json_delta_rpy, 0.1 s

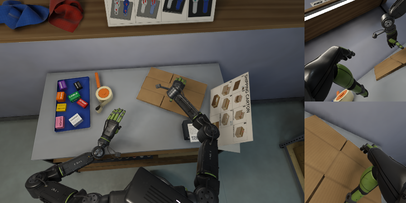R 704 -216 74, 6 -4 -100, 90 -43 7, 96, tips 15 -36 106, 21 130 107, 4 130 108, -12 131 104, -31 125 83. L 490 131 155, 72 -40 -57, -50 27 -82, 96, tips 15 12 123, 21 -106 124, 4 -106 125, -13 -107 122, -28 -104 102. Base. Camera 66 -8 1237, 44 -4 -90, -7 -100 1

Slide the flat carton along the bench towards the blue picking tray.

{"right": {"position": {"x": 0.3, "y": 0.3, "z": -14.1}, "rotation": {"roll": 0.4, "pitch": 0.7, "yaw": 0.0}}}
